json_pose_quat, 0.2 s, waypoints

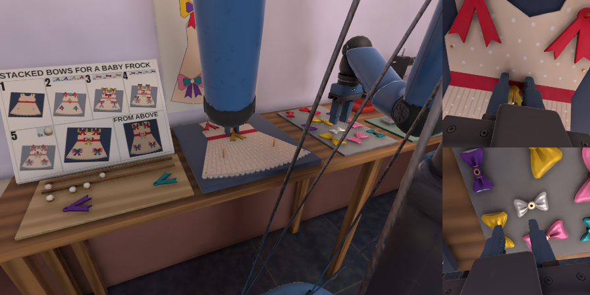R 360 -333 61, 0 0 -100, 0 -100 0, 37. L 496 9 25, 0 0 -100, -3 -100 0, 23. Base. Camera -182 334 389, 80 -33 -50, -39 -92 -1
{"right": {"position": [0.360, -0.333, 0.061], "rotation": [0.000, -1.000, 0.000, -0.001], "gripper": 0.037}, "left": {"position": [0.496, 0.009, 0.025], "rotation": [0.002, 1.000, -0.017, -0.002], "gripper": 0.023}, "base": [0.000, 0.000, 0.000]}

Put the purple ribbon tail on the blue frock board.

{"left": {"position": [0.496, 0.009, 0.026], "rotation": [0.003, 1.000, -0.017, -0.003]}}
